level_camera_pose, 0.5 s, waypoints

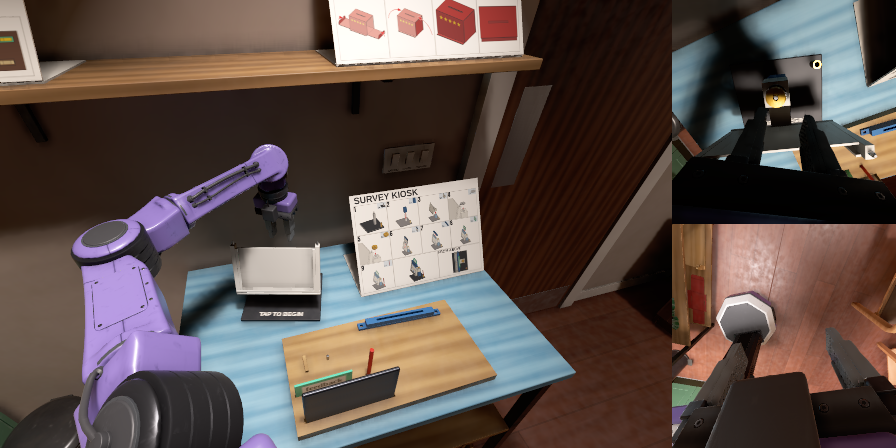R 481 352 -192, 0 100 0, 66 0 -76, 94. L -143 519 648, 2 100 7, 96 0 -29, 39. Base. Head 49 37. Camera 744, 0 60 80, 100 0 0
R620588202500600500566500424094 L464630412502600507596500471039 B500500500 E500500

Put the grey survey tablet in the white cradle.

R620588202500600500566500425094 L475622401498597523600500509036
